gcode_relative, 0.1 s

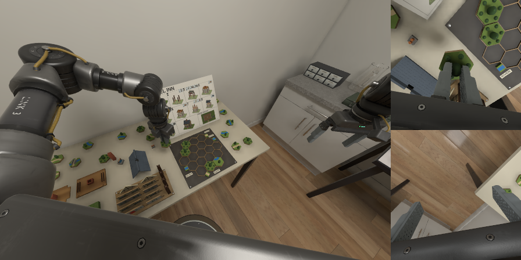R 470 -424 279, 0 0 -100, 0 100 0, 110. L 473 219 139, 0 0 -100, -36 -93 0, 14. Base. Head 9 50. Camera 126 13 666, 63 10 -77, 16 -99 0

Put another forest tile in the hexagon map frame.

T2 G91 G1 X-0.1 Y-22.4 Z-6.7 A0.1 B0.0 C1.4 S0.0
